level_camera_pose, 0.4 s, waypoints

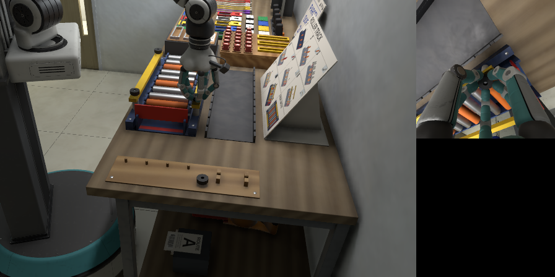R -2 526 998, 0 100 0, -99 0 13, 26, tips 0 -21 145, 19 -6 146, 14 15 145, -12 17 146, -19 -9 146. Base. Camera 1425, 3 56 83, 100 -6 0
R499631500500600500401500513026t500500500i500500500m500500500r500500500l500500500 B500500500

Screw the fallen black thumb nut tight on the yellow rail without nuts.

R500632500499600500401499513033t500497500i504499499m501504500r498502500l495500500
